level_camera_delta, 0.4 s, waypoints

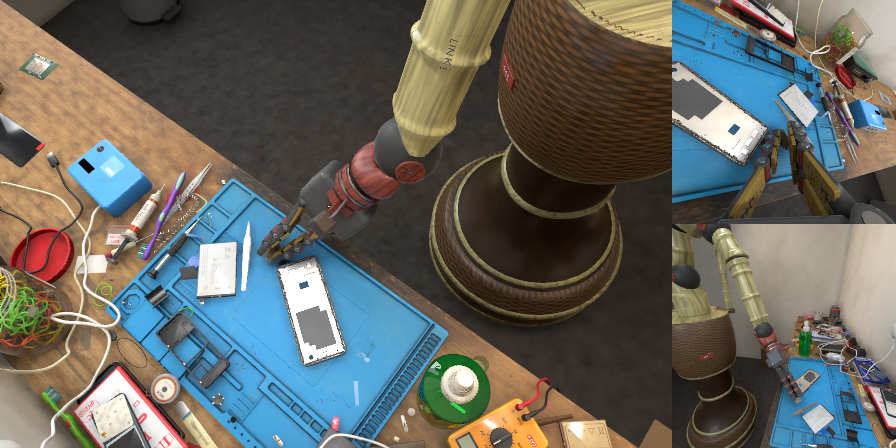R -162 682 290, -72 68 -15, -62 -53 57, 12. Camera 1475, -9 90 43, 99 10 0

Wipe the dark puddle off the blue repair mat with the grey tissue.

R499501502490509498528
